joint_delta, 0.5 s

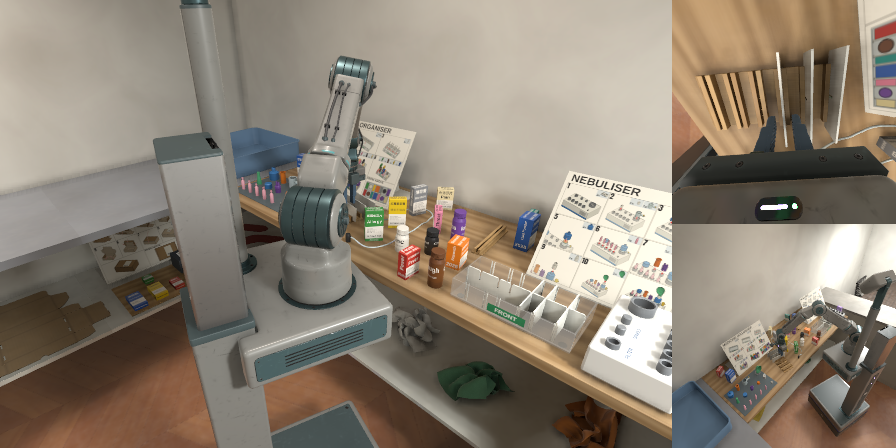R joints -48 52 14 84 -16 46 -28, 384 499 872, 1 0 -100, 99 10 1, 22. Torso joints 556. Base. Camera -185 -644 1450, 37 81 -46, 91 -42 -2

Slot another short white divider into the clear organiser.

R497523495501494476504500 B500500500
